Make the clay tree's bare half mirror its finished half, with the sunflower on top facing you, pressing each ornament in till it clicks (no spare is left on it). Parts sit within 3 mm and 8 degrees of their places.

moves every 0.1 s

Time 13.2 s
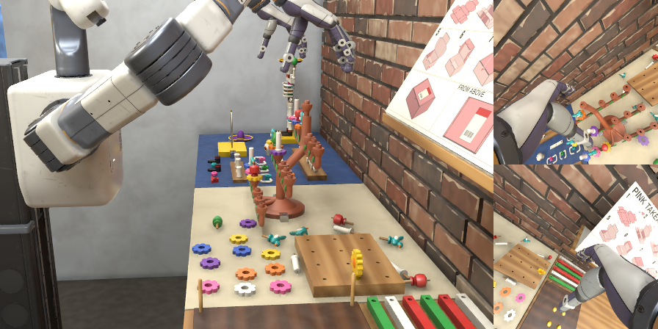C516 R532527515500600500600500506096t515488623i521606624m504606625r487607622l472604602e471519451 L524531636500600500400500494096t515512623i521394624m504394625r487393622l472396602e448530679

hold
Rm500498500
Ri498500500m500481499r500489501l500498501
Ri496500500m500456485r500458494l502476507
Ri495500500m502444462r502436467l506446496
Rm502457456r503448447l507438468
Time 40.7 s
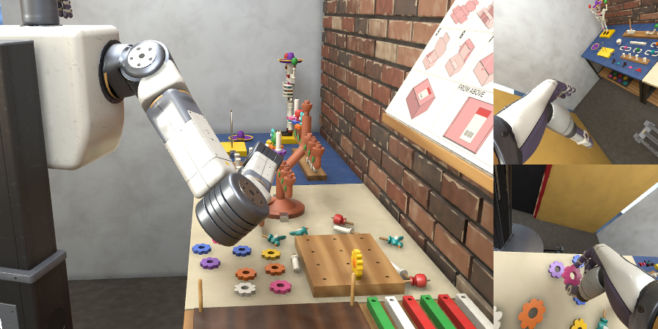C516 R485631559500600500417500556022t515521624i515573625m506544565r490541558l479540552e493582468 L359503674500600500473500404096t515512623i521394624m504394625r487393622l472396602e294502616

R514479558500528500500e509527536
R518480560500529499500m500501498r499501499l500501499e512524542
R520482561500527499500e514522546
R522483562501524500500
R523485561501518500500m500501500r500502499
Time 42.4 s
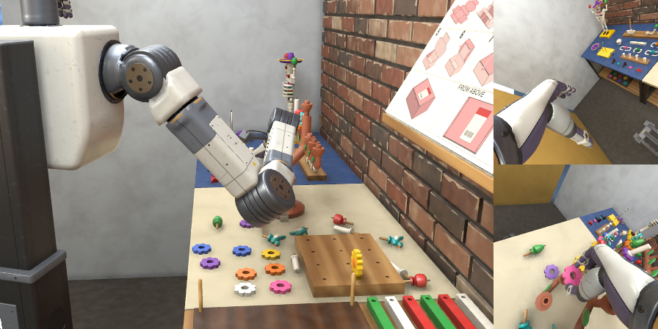C516 R509620614501600500456500590023t515521624i515573625m506545563r490543556l478541551e509594517 L359503674500600500473500404096t515512623i521394624m504394625r487393622l472396602e294502616

hold
R500501500
R500503500500500501500
R500506500
R500508500500500501500
R500510500500500501500
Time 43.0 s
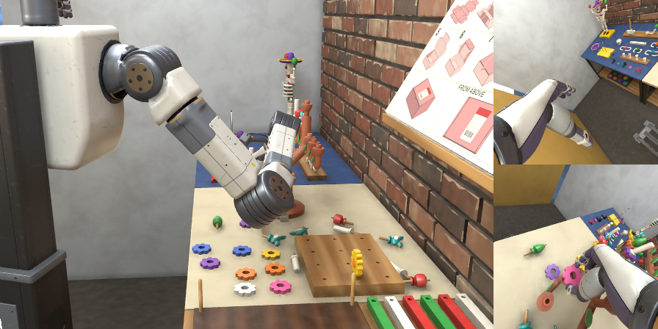C516 R509622614499600500456500590023t515521624i515573625m506545563r490543556l478541551e508595517 L359503674500600500473500404096t515512623i521394624m504394625r487393622l472396602e294502616

R500511500
R500510500t502517497
R500507500
R500504500
hold
hold
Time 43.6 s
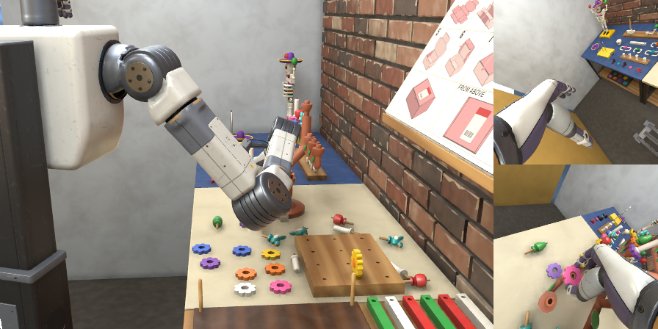C516 R508625614499600500456500590023t515521624i515573625m506545563r490543556l478541551e507596516 L359503673500600500473500404096t515512623i521394624m504394625r487393622l472396602e294502616

Rt501509499i501492499
R501500500500500501500t500499500i500499500
R500498500t500498500i500502500
R500494499500500500500t500496500i500504500
R496488498t500496500i500504500
R492485494
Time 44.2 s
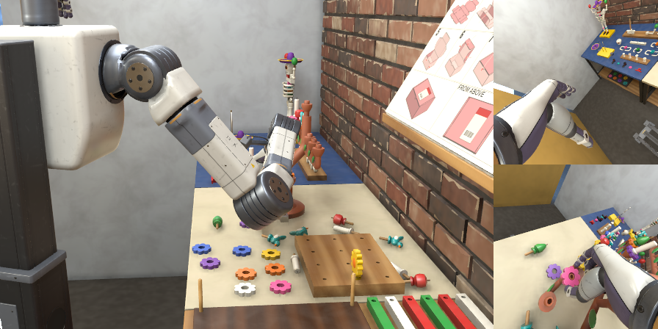C516 R508622614499600500456499590030t515517624i515577625m506545563r490543556l478541551e507595516 L359503674500600500473500404096t515512623i521394624m504394625r487393622l472396602e294502616

R483487487t500497500m500499505r500498503l500499502
R477493479500499500500i500501500m500500506r500497504l500498505
R473503468500496501500m500500506r500499505l500499504e489504469
R475511460500492501500m500500506r500499503e486502461
R481519453500489500500m500499505r500500502l501500502e486498455
